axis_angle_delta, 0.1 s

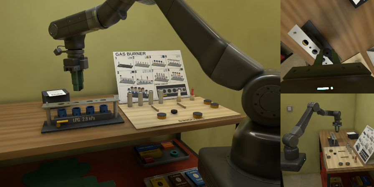R 469 542 141, 1 -1 -100, 95 -32 1, 27. Base. Camera -409 337 325, 97 -6 -24, -6 -100 -1

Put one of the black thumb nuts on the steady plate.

position: -2.3 3.0 1.3; rotation: 0.04 0.03 1.00 9.5; gripper: 1.8
base: 0.0 0.0 0.0
